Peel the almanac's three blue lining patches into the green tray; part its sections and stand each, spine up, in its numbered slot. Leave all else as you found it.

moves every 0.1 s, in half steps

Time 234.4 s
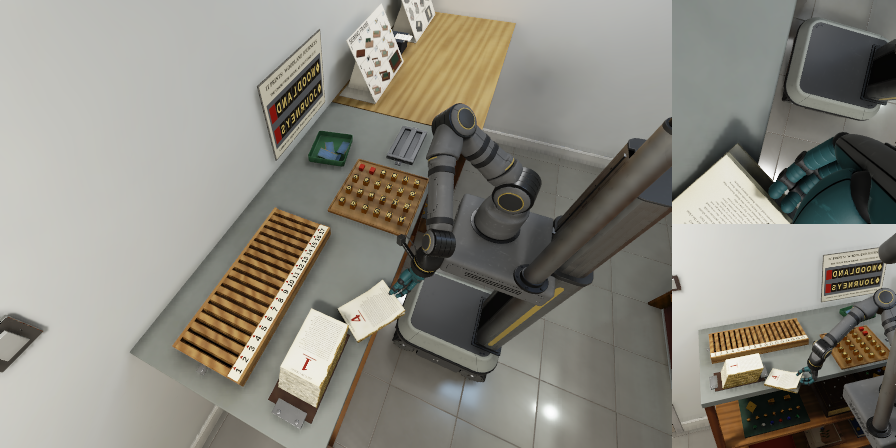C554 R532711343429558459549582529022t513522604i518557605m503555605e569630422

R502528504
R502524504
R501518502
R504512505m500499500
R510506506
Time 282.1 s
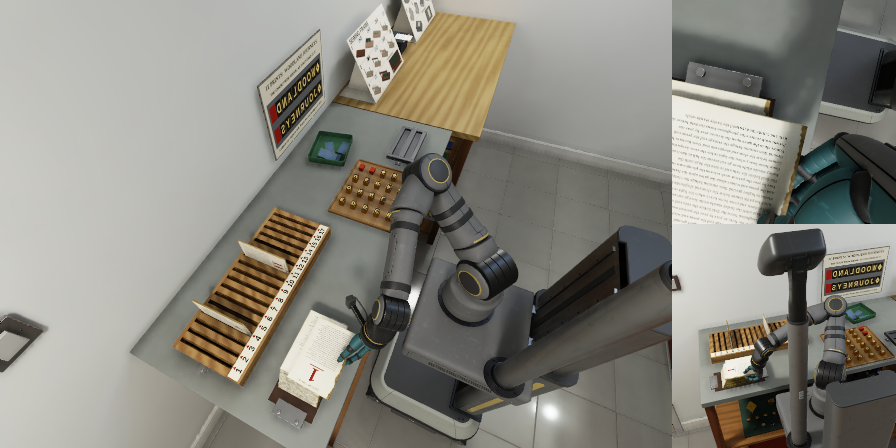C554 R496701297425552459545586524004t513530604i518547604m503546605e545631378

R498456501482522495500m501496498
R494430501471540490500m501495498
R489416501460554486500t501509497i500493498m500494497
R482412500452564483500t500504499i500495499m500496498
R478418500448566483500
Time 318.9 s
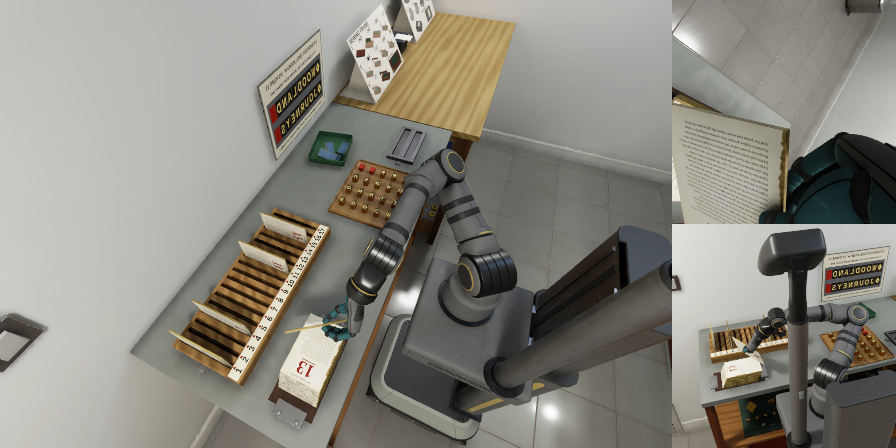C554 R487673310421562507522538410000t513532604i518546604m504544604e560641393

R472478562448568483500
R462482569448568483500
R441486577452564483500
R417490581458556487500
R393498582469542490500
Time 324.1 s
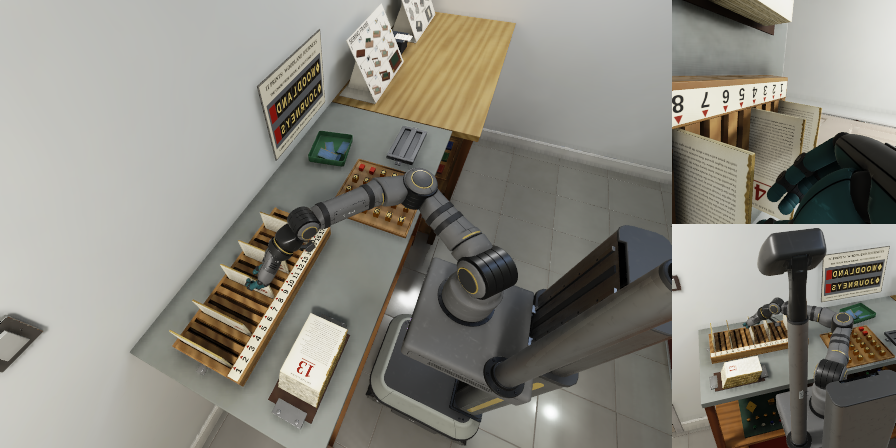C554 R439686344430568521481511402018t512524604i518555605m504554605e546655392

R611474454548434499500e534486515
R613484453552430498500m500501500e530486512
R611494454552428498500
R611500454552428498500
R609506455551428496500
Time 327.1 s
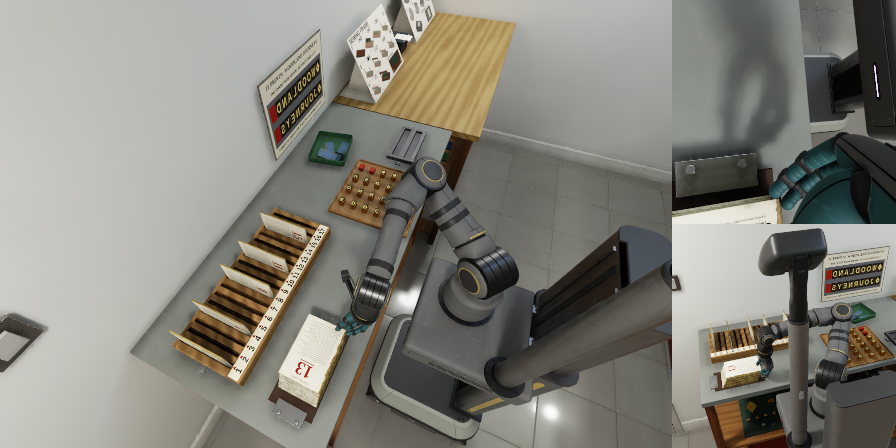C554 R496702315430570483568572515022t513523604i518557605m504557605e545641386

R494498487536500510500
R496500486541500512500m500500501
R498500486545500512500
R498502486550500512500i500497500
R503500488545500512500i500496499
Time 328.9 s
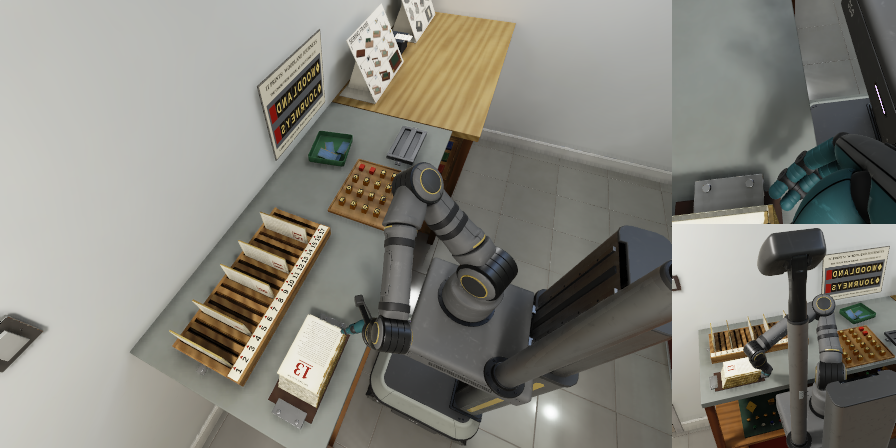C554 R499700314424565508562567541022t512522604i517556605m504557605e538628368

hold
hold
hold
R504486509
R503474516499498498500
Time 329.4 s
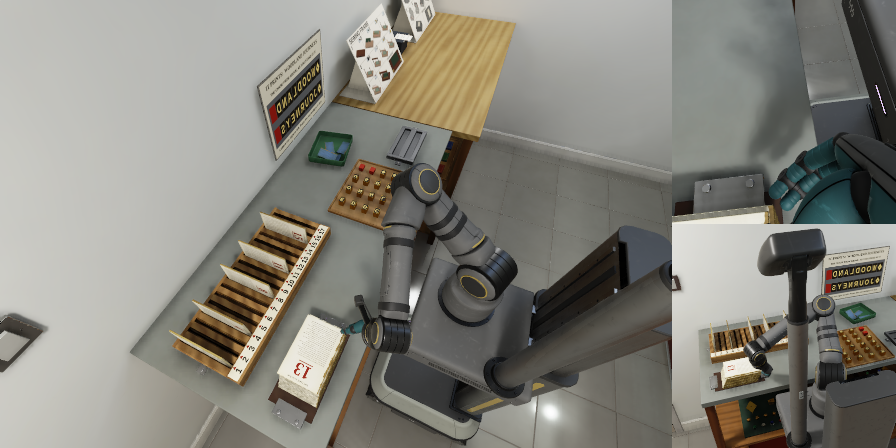C554 R499700314424565508562567541022t512522604i517556605m504557605e538629369

R482474518498492490500
R451482512496484482500
R412492502493474470500
R384498493490468465500
R368500487488464461500e439558474
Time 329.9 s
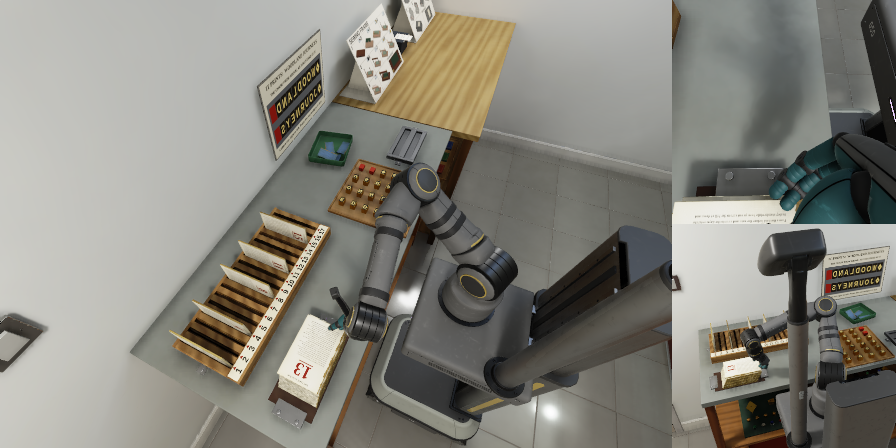C554 R489697315433575498565560546022t512522604i517556605m504557605e536633371

R362502484487462459500e428564455
R360506480487460458500
R365512477489460459500
R386516479490464465500
R414518481492472473500
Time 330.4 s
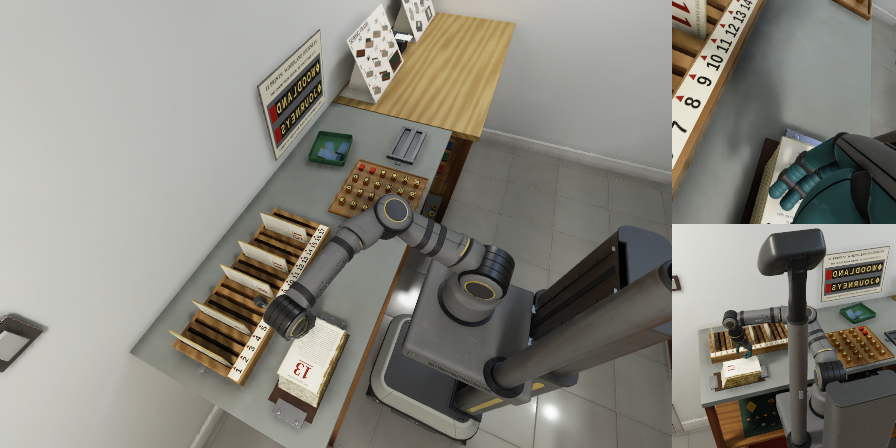C554 R463699311461589477567545560022t512522604i517556605m504557605e522645358

R447518487493480481500
R476516491497488488500
R500512491
R519506489
R533502485
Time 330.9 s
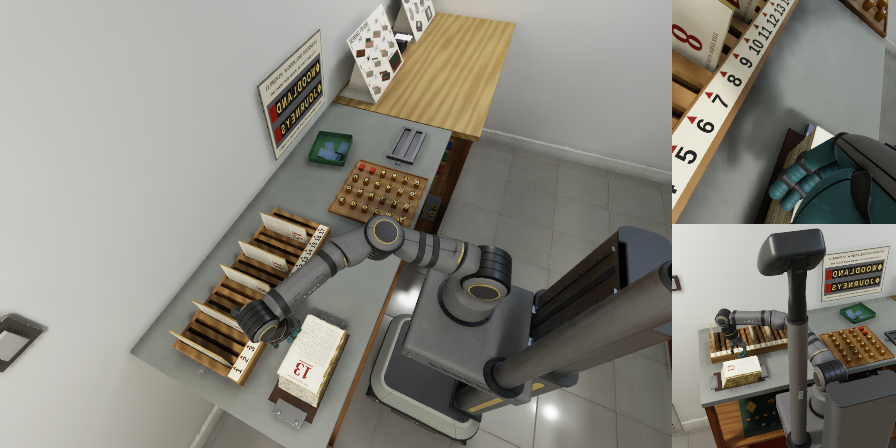C554 R458702308472592472565540564022t512522604i517556605m504557605e518650350

R542498482
R548498480
R548498480
R540490486497500504500
R534480493493504508500
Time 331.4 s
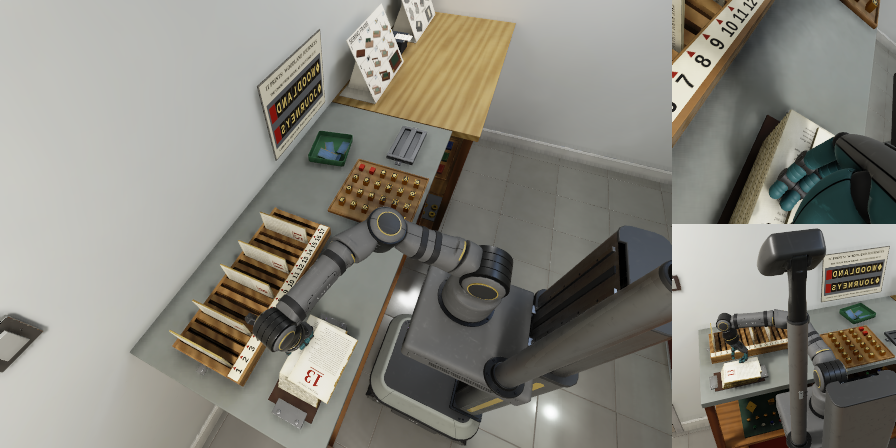C554 R466702304471591471565541564022t512522604i517556605m504557605e520648354

R552468493483510519500e533478564
R579462489473516533500e554472596
R606464485467518542500e574470613
R619472481462520547500e584472611
R624482477462520547500e586478597
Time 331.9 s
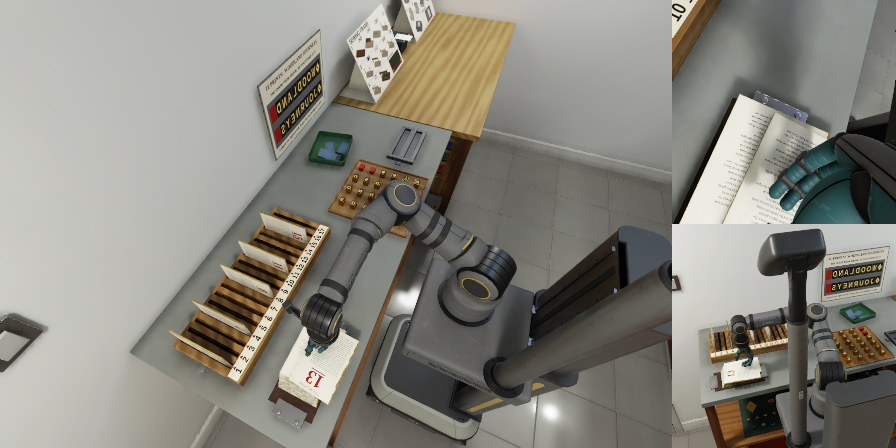C554 R480695301449577461559564550022t512522604i517556605m504557605e530642371

R622490473463520544500e580484580
R607496474469518537500
R585500478475514527500
R552502484484508517500
R525502492
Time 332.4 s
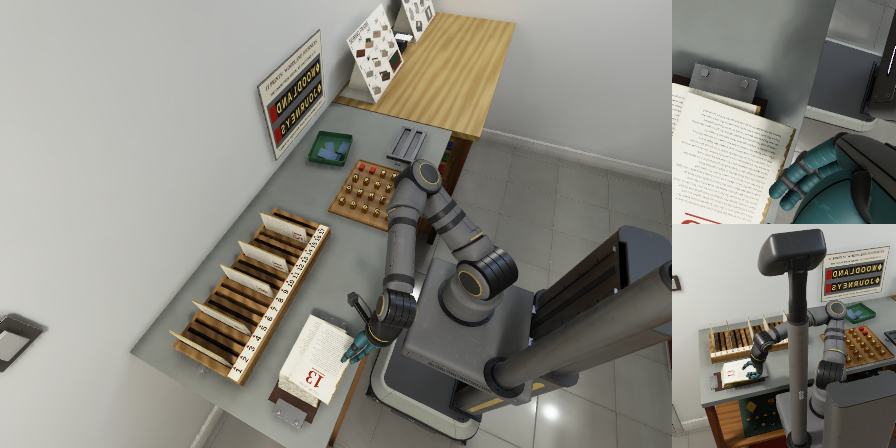C554 R499694296428553455545585529022t512522604i517556605m504557605e542639382

hold
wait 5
R498498501
hold
hold
hold
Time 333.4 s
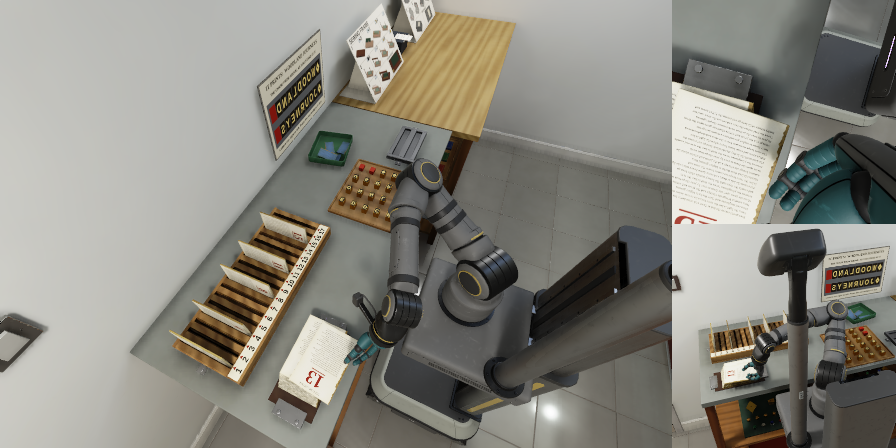C554 R500694295427552455544586527022t512522604i517556605m504557605e543639382

R511522486500508500500
R520544473500514500500
R520564473500514500500
R508566485
R487552506
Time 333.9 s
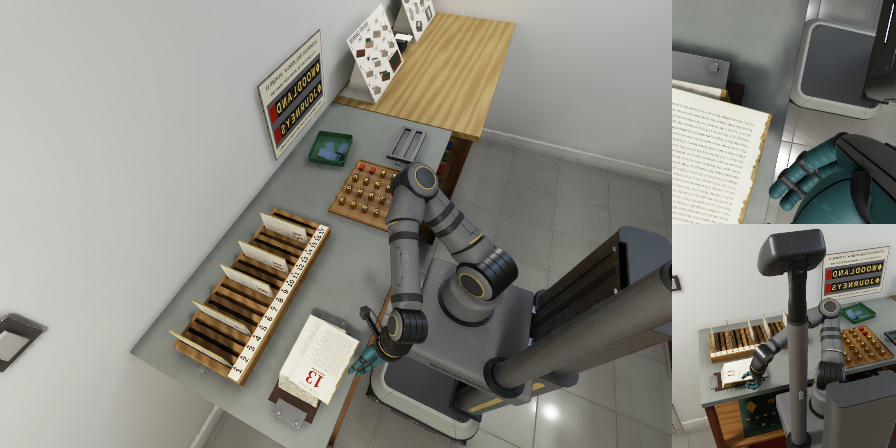C554 R502703291424552460545586524022t512522604i517556605m504557605e538636376

R469534519
R459516526
R459504526t500503500i500499500m500497500
R471496518t500505500i500496500m500495500
R484492512m500495500
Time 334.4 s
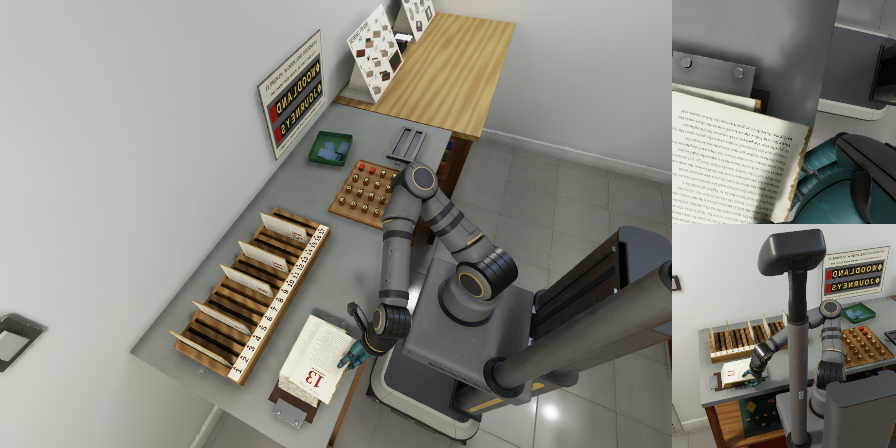C554 R496706295424552460546586524016t513525604i517554605m504554605e539638378

Rt500504500i500496500m500495500
Rt500504500i500496500m500495500
Rt500504500i500496500m500495500
Rt500504500i500496500m500495500
Rt500505500i500501500m500495500
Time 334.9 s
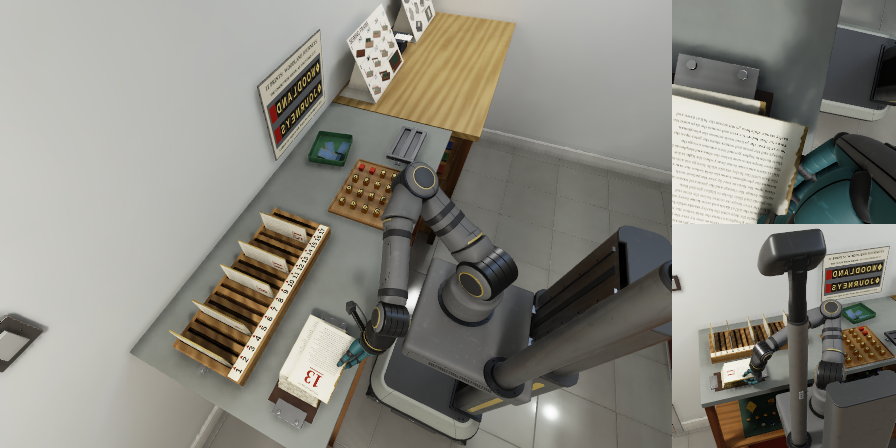C554 R495705296424552460546586524006t513530605i517549605m504547606e539638379

Rt500499500m500494500
R500488500495506498500t501506498i500497499m500498499e501508506
R498466501488516497500t501511496i500492498m500497497
R496442502476532491500t501514495i500492498
R493420508464548488500t500509497i500496499
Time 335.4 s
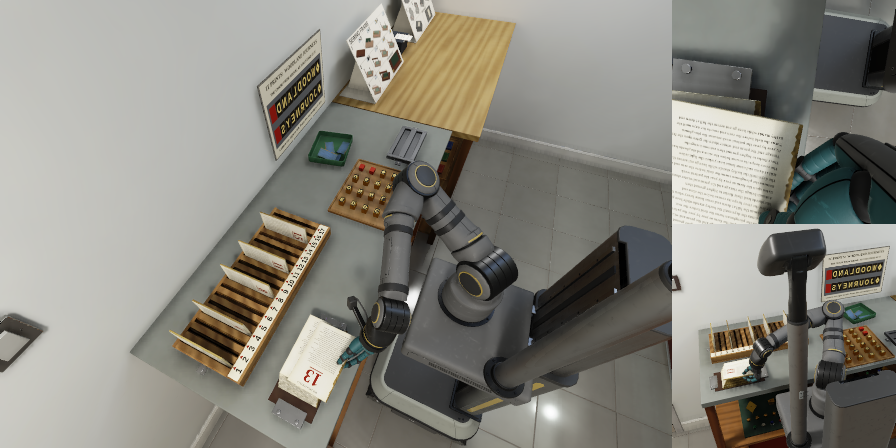C554 R495700296422551464550586513002t513533604i518547605m503546605e540639380

R490412511455560484500i500496499m500496498
R487412519449566482500
R486422527448568483500t501509497i499494498
R486430535448568483500t501510497e545524543
R489440547448568483500t501512496i499493498
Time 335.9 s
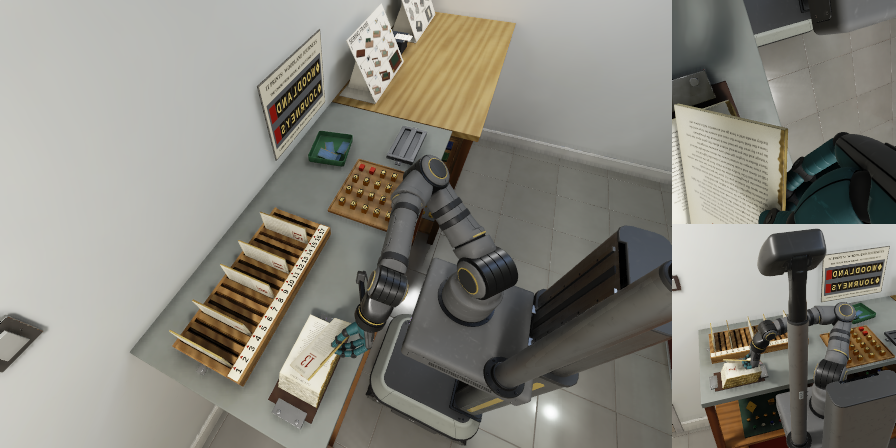C554 R492684301416551484553575460001t513533604i517547605m503545604e548641387

R493448556446568484500
R498454570446570484500t500512495i500492497m500496499
R502460583448570483500
R507464599448570483500
R511468612448568483500
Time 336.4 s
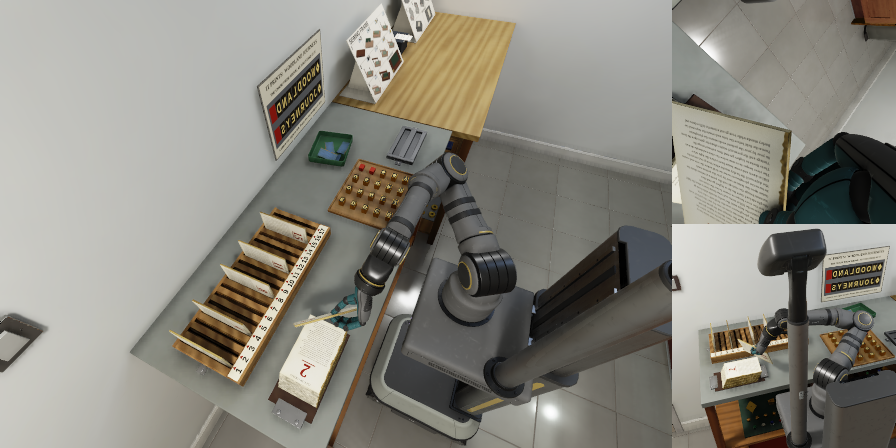C554 R492676317419559504530546416000t513533604i517546605m503544605e563648397

R514472624448568483500
R513476635448568483500e621574522
R508480642449566482500
R499484647452562483500
R479488643459556484500
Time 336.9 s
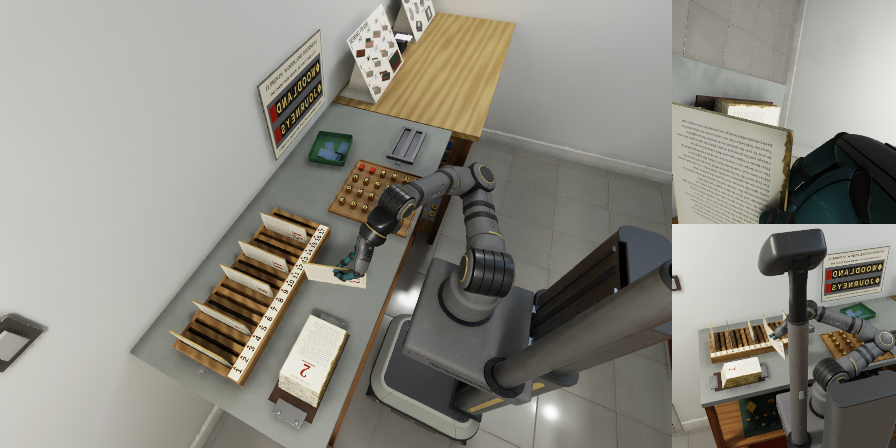C554 R494672345432572515491511401000t513533604i517546605m503545605e587662401

R451492636465548488500
R421498619473538490500
R396506602482526495500
R378514584489516496500e417496506
R369522573e400502503
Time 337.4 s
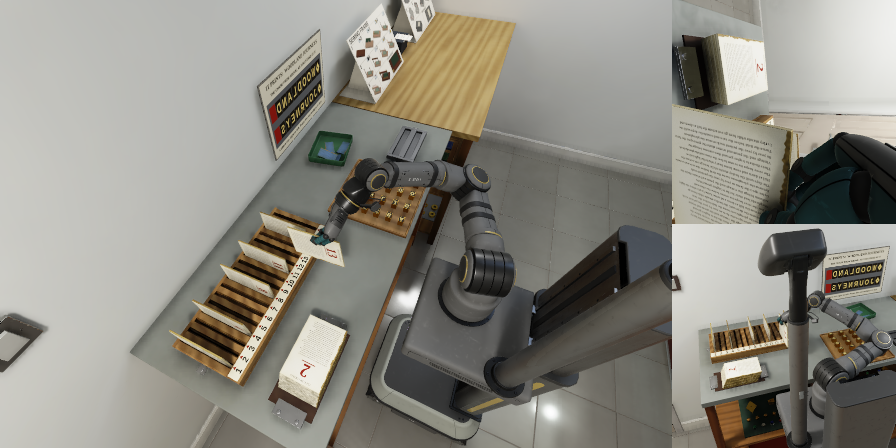C554 R478672367440578516470496405000t513533604i518546605m503545605e584663402

R364526564
R363530561
R373530554
R389526546
R413520537
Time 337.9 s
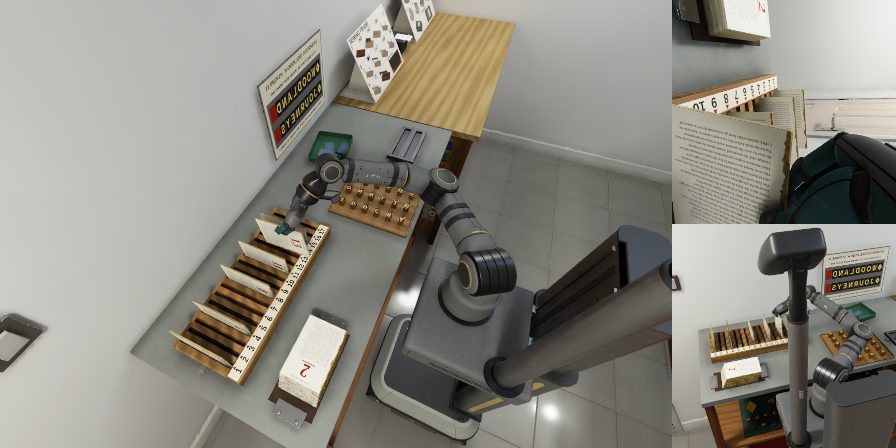C554 R453678378441579516469496405000t513533604i518546605m503545605e563664400

R435514526
R459510515
R477504507
Rt499508497i500496498m501497498
hold
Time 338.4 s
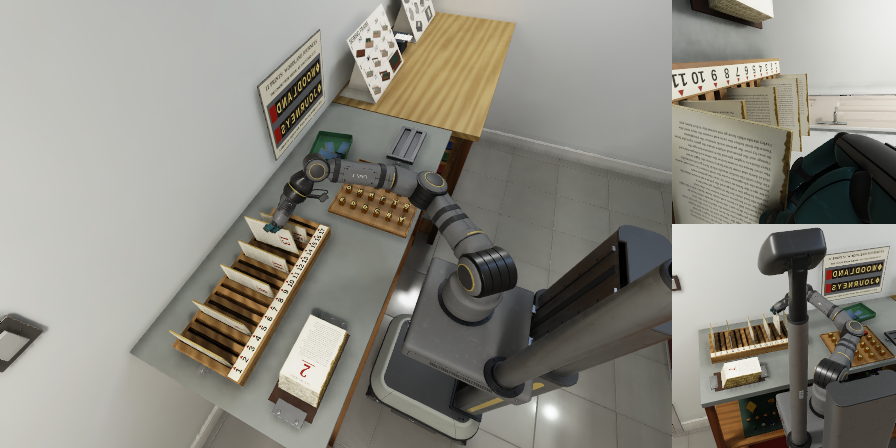C554 R446680381440578517469496405001t512532604i518546605m503545605e555664397

hold
hold
R501502502504500500500
R499504503506500499500
R498508505
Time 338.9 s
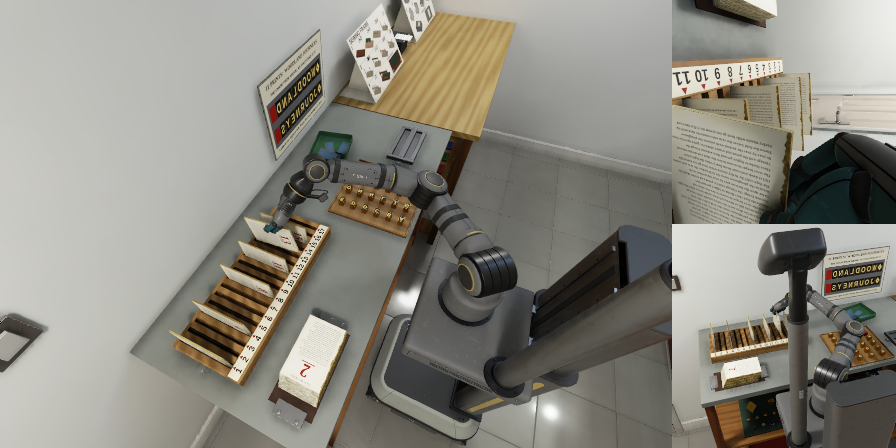C554 R446680382440578518469499405001t512532604i518546604m504545605e555664397

R497514504
R494522505
R491530504
R491532504502500504500
R493530503504500509500
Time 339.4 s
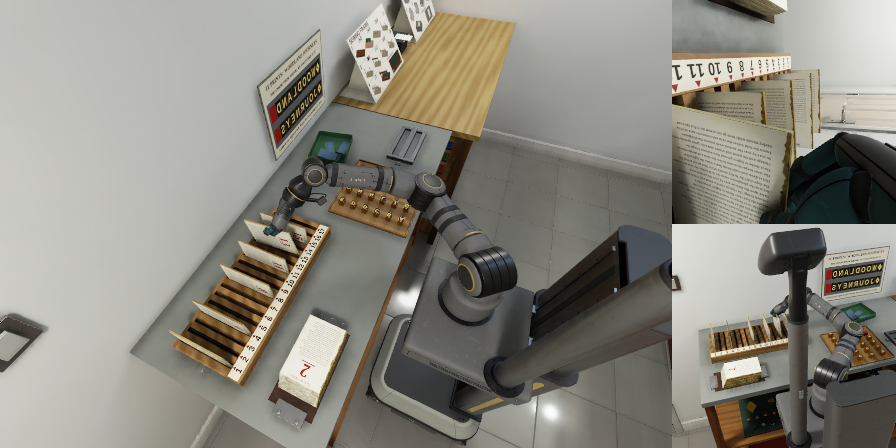C554 R444685382440577519469499405001t512532604i518546604m504545605e554666397

R502530499506500513500
R509532496507500514500e529532510
R516540492508500516500e539540512
R518544491508500516500
R514534493506500513500
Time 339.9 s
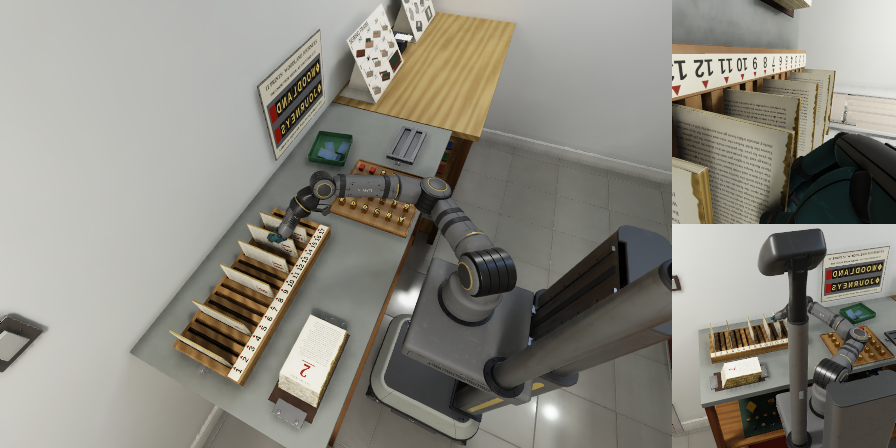C554 R446693382432570523469501405001t512532604i518546604m504545605e560672399

hold
R504506498
Rt501508498
hold
hold
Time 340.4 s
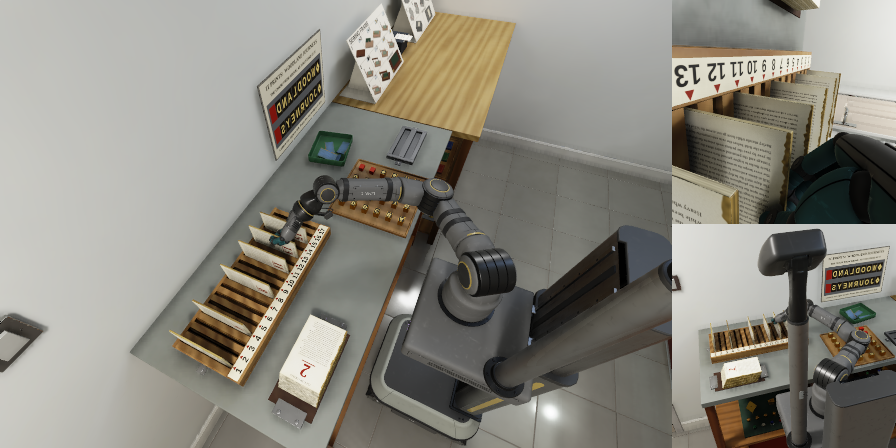C554 R447694381431568524469501405001t513532604i518546604m504545605e562674399

hold
hold
R502500499
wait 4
R502498499t500504498i500498499m500498499
Rt501500500i500499500m500499500
R502496499t500499500i500501500m500501500
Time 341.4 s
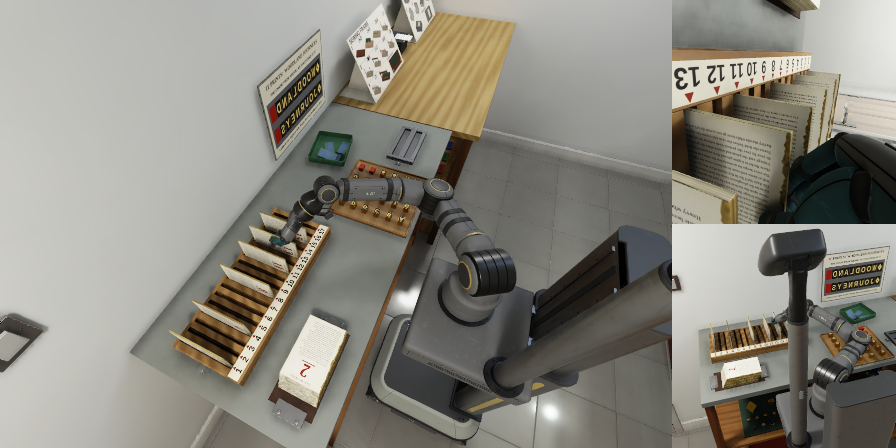C554 R447694381431568524469501405002t513531604i518547604m504545605e562674399

R504494500t500499500i500502500m500502500
R508486498t500498500i500503500m500503500
R514474493503498501500t500501500i500499500m500500499
R529460477511486499500t500495500i500505500m500506500
R547450455521472499500t500492500i500508500m500509500
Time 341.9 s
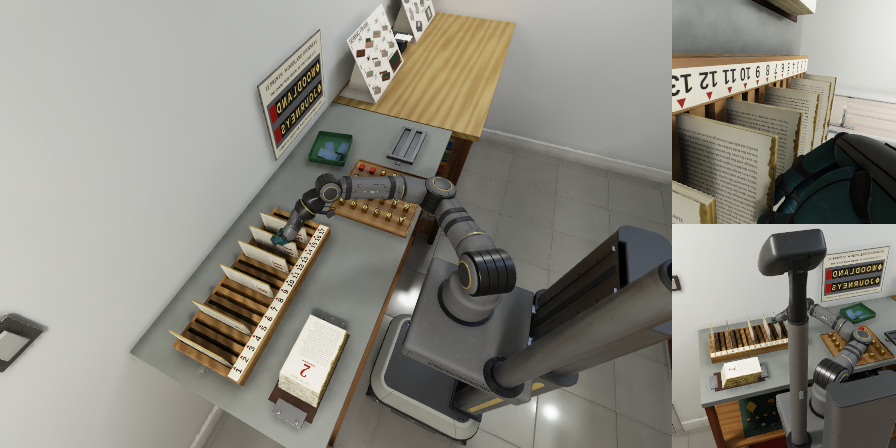C554 R449691380430568523470503405006t513530605i518549605m504548605e564672400

R567452431532456498500i500507501
R577462410543442497500i500504501
R582476397547434497500e507472501
R584486392552430498500i500501500e502470499
R583494390552428498500e495474498
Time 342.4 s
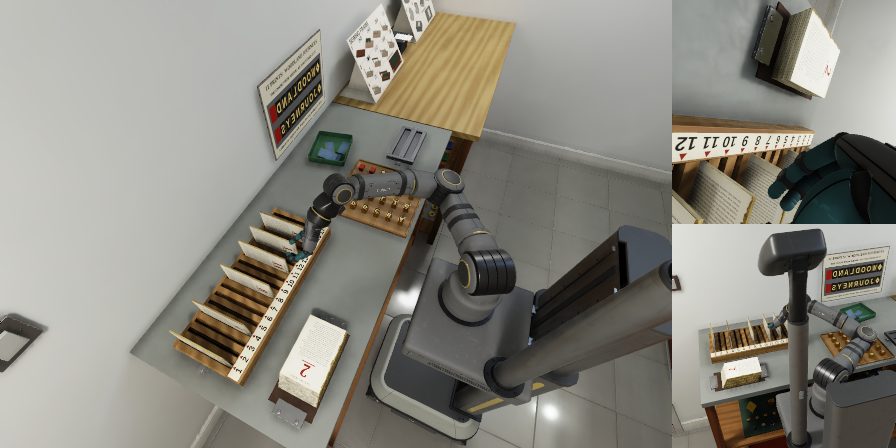C554 R463683363424563515506530405022t513522605i518556605m504556605e567666401

R581500391554428497500
R579506392554428497500
R577512393554428497500
R576516395551430496500
R577520397551430496500e455458479
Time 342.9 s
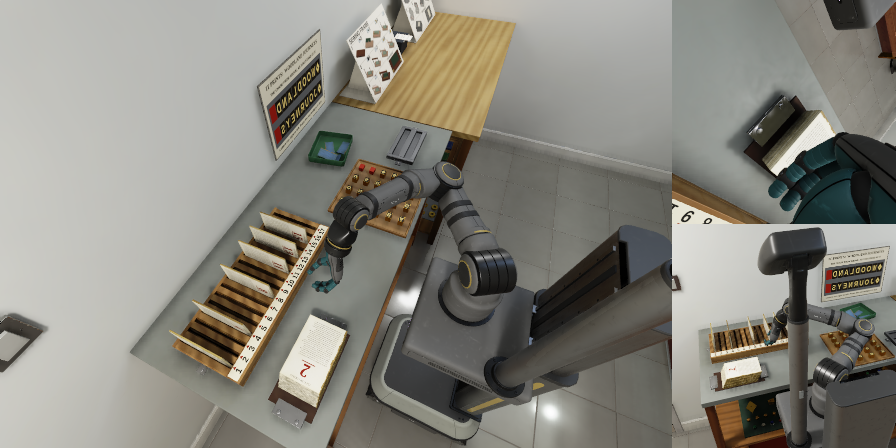C554 R479684340421562499548560436022t513522605i518557605m504557605e564658399

R578526403551430496500e450458475
R578534408554430497500e446456470
R575548416554430497500e441456464
R570560423551432496500e435464460
R554566441540444496500e443474463
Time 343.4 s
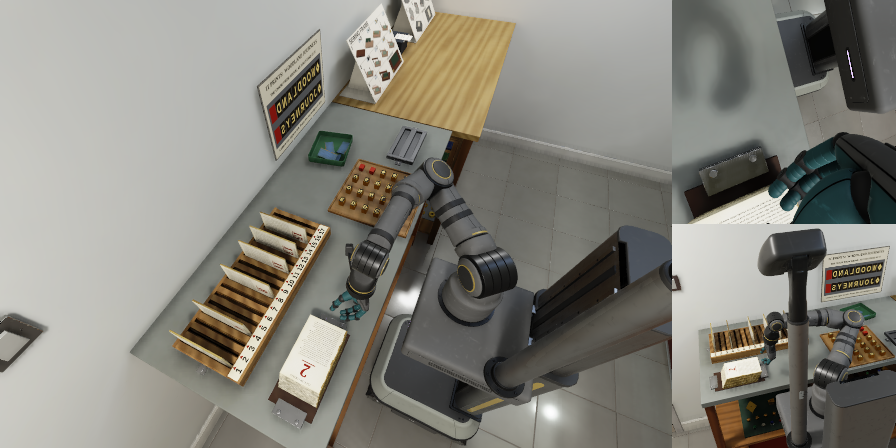C554 R495692321426566486568573490022t513522605i518557605m504557605e553649393

R534564460530458497500
R514552478517476499500
R502538490508488498500
R498522496
R497510499500498500500
